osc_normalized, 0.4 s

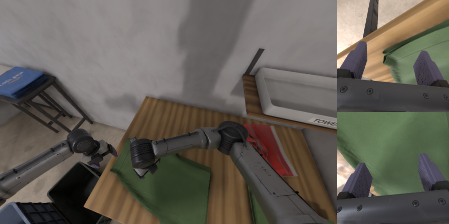R 377 44 102, 0 0 -100, 58 -81 0, 80. L 463 250 59, -14 -18 -97, 35 -93 12, 80. Base. Camera 233 -14 665, 59 -11 -80, -19 -98 0

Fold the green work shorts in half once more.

[0.000, 0.000, 0.000, 0.000, 0.000, 0.000, -0.70, 0.201, -0.414, 0.056, -0.070, -0.024, -0.672, -0.70, 0.000, 0.000, 0.000]
